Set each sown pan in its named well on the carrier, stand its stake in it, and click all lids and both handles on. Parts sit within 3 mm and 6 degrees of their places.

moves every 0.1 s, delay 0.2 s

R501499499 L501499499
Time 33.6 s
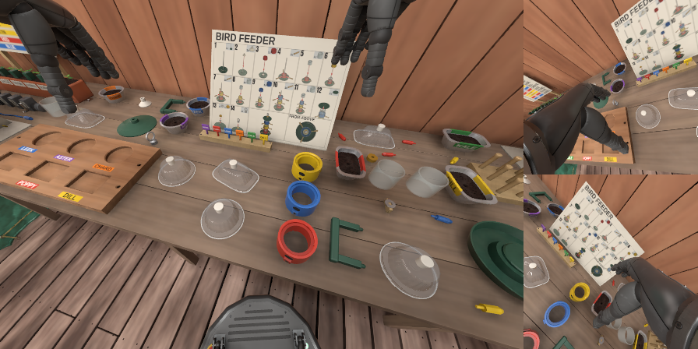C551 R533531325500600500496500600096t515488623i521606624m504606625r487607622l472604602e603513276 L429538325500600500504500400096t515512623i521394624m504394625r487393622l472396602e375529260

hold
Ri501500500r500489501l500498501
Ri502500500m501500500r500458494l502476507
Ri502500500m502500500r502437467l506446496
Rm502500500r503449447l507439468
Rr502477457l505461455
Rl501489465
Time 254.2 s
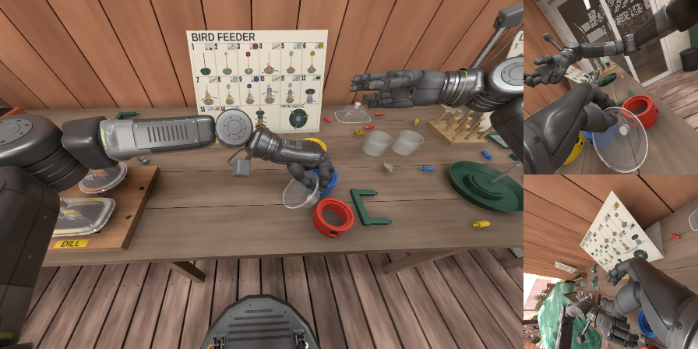C551 R552545344403498475476536590033t515523624i524570625m507570625r490540566l478540559e626567263 L530587310547586480412547496000t514459625i524445626m506443625r490460559l479460554e412552298

R508490494487504500500 L490451502r499499499l500499498
R509489494484504500500 L493447506501498497500
R509489493484504500500 L498452512503496492500
R508492495486504501500 L504459518504493488500r500499499
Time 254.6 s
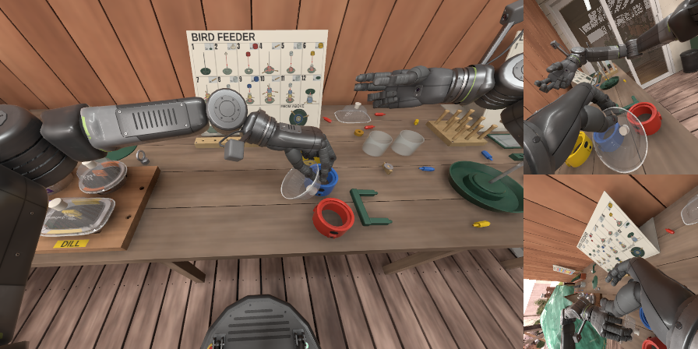C551 R554543343402495479479546587033t515523624i524570625m507570625r490540566l478540559e627565261 L528575311547586481412547496000t514460625i524446626m506443625r490459557l478459552e410547297

R506493496489504501500 L507462523505492484500
R503495497493502501500 L508462524506491483500
R501496497497501500500 L509462524507491482500
L509462523507492482500
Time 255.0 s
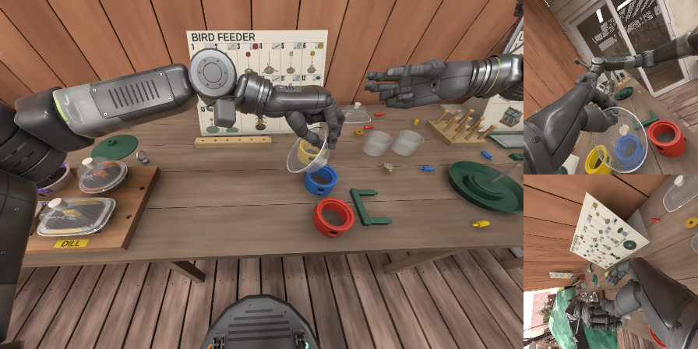C551 R557540342402490486483561577033t515523624i524570625m507570625r490540566l478540559e628562259 L529558318560579489420559492000t514460625i524446626m506443625r490458556l478458551e409546296

L509462524507492481500
L509463524507492481500
L508464524507493482500e517519507
L508468521506494484500
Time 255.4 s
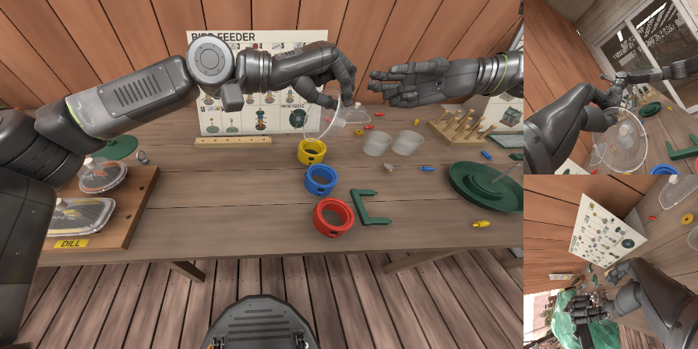C551 R558539342401490487483563576033t515523624i524570625m507570625r490540566l478540559e628561259 L534543328578563503437577490000t514460625i524446626m506443625r490458556l478458551e412552298

L506474516505495487500
L503483509503497492500
L501492504502499496500
L499497500
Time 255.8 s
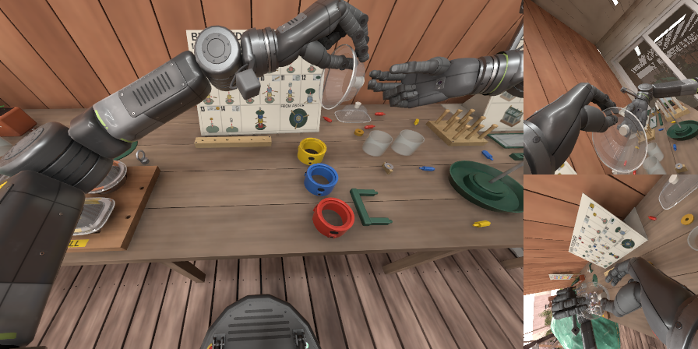C551 R558539342401490487483563576033t515523624i524570625m507570625r490540566l478540559e628561259 L538530337588545514456589492000t514460625i524446626m506443625r490458556l478458551e418558300

hold
hold
hold
hold
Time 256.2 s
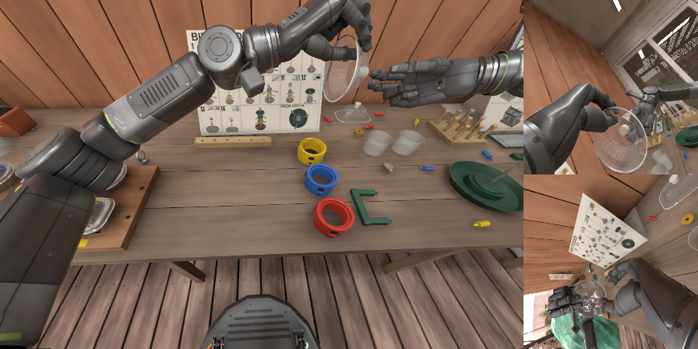C551 R558539341401490487483563576033t515523624i524570625m507570625r490540566l478540559e628561259 L538528338590542515459591493000t514460625i524446626m506443625r490458556l478458551e420560301

R490498498
R481497497
R475497496501499499500
R476497496t500502500i500498500m500498500
R478497496t500503500
R482497496t501510498i499495499m500496499r500500498l501500499
